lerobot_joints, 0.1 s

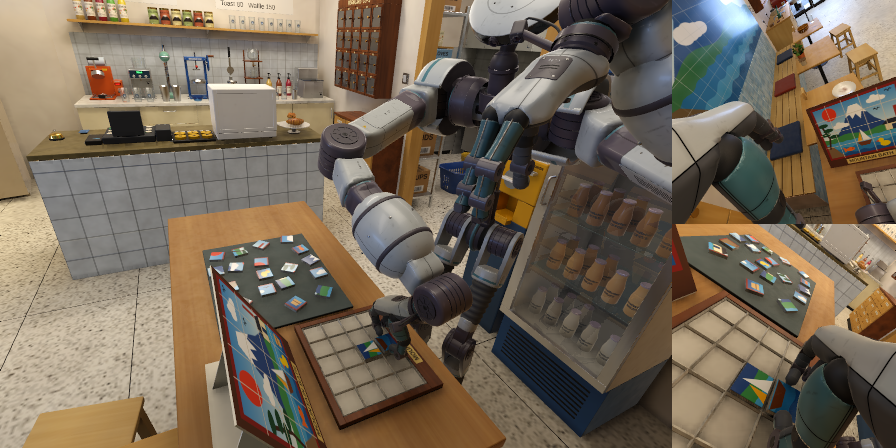R joints 91 -2 -110 77 -92 105 8, 569 116 22, 0 0 -100, -29 -96 1, 23, tips 23 28 134, 25 86 136, 9 56 78. L joints 85 56 -38 114 65 -103 42, 648 304 505, 0 0 -100, -100 0 0, 119, tips 22 14 152, 30 -130 154, 6 -130 154. Torso joints 544. Base. Camera 1091 474 666, -60 -65 -47, -75 66 5
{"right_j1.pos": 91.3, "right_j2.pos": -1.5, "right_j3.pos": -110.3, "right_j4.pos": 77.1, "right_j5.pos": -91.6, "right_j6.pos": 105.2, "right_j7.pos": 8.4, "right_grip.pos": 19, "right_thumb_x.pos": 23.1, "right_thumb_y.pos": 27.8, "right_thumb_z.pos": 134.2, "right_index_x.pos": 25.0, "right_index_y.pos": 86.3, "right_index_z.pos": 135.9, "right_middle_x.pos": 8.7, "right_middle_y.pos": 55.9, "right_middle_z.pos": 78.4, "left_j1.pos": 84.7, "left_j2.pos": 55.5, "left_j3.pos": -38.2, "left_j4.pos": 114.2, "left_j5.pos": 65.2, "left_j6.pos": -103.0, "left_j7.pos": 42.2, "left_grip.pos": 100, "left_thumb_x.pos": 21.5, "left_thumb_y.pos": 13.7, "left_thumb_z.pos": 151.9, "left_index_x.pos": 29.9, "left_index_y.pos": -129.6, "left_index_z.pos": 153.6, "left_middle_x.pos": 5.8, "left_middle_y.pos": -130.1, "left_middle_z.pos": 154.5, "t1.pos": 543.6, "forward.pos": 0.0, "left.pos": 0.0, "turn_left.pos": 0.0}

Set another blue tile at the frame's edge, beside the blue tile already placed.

{"right_j1.pos": 91.1, "right_j2.pos": -1.6, "right_j3.pos": -110.5, "right_j4.pos": 76.9, "right_j5.pos": -91.8, "right_j6.pos": 104.9, "right_j7.pos": 8.4, "right_grip.pos": 6, "right_thumb_x.pos": 23.7, "right_thumb_y.pos": 41.7, "right_thumb_z.pos": 129.2, "right_index_x.pos": 27.2, "right_index_y.pos": 72.4, "right_index_z.pos": 130.4, "right_middle_x.pos": 8.7, "right_middle_y.pos": 55.9, "right_middle_z.pos": 78.3, "left_j1.pos": 84.7, "left_j2.pos": 55.5, "left_j3.pos": -38.2, "left_j4.pos": 114.2, "left_j5.pos": 65.2, "left_j6.pos": -102.9, "left_j7.pos": 42.2, "left_grip.pos": 100, "left_thumb_x.pos": 21.5, "left_thumb_y.pos": 13.7, "left_thumb_z.pos": 151.9, "left_index_x.pos": 29.9, "left_index_y.pos": -129.6, "left_index_z.pos": 153.6, "left_middle_x.pos": 5.8, "left_middle_y.pos": -130.1, "left_middle_z.pos": 154.5, "t1.pos": 543.7, "forward.pos": 0.1, "left.pos": 0.0, "turn_left.pos": 0.0}
